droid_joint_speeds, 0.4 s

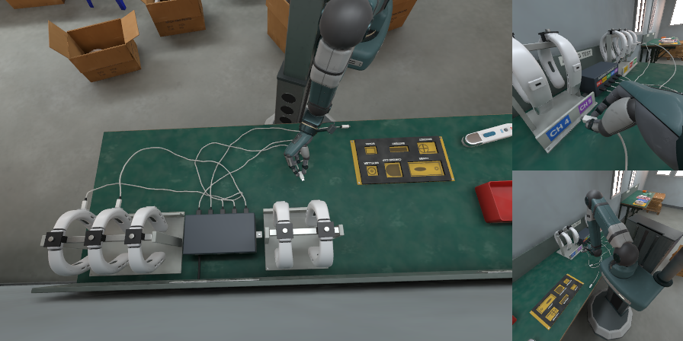R joints 97 58 136 -72 59, 43 -454 113, 45 -57 -69, -77 -64 3, 2, tips 17 35 125, 16 58 126, 7 45 63. Torso joints 716. Base. Camera 32 -780 989, -15 30 -94, 93 36 -3

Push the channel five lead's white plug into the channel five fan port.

[-0.02, 0.00, 0.00, 0.00, 0.01, 1.00, 0.000, 0.000, 0.000, 0.000, 0.000, 0.000, 0.000, 0.000, 0.000, 0.000, 0.054, -0.002, -0.172]
